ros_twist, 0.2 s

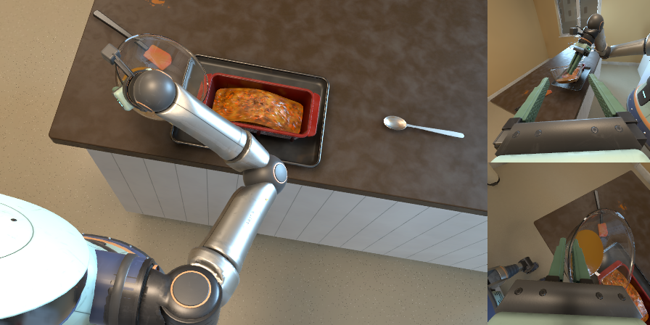R 452 -6 1128, 39 48 -78, 79 -61 2, 11. L 348 202 1234, 44 -89 -16, -90 -44 -3, 80. Camera -8 -280 1995, 37 0 -93, 16 -99 6

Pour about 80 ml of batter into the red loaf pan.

right_twist: {linear: {x: 0.056, y: -0.207, z: 0.090}, angular: {x: 0.40, y: 0.10, z: -0.39}}
right_gripper: {position: 0.000}
left_twist: {linear: {x: 0.000, y: 0.000, z: 0.000}, angular: {x: 0.00, y: 0.00, z: 0.00}}
left_gripper: {position: 0.080}
